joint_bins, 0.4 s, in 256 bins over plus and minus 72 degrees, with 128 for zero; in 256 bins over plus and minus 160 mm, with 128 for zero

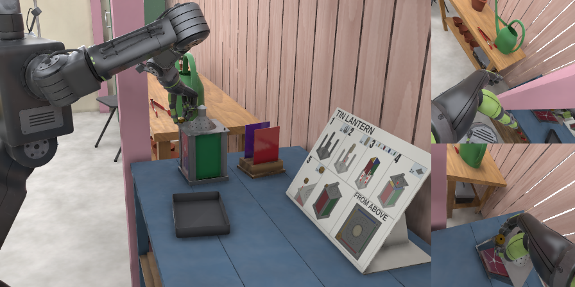R joints 118 33 -126 116 61 -51 85, 486 -96 991, 0 0 -100, 98 21 0, 32, tips 15 24 125, 24 70 125, 7 70 125, -10 40 66, -22 39 60. L joints -14 51 59 137 92 -90 86, 328 323 1132, 31 -83 -46, -79 -50 36, 96, tips 15 12 123, 21 -106 124, 4 -106 125, -13 -107 122, -28 -104 102. Torso joints 441. Base. Camera -404 -1237 1427, 63 69 -34, 74 -67 0

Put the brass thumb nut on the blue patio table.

125 111 134 121 142 91 179 84 128 128 128 128 128 128 128 128 128 128 128 128 128 128 128 128 128 128 128 128 128 129 255 128 128 128 128 128 128 128 128 128 128 128 128 128 128 128 127 128 128 128
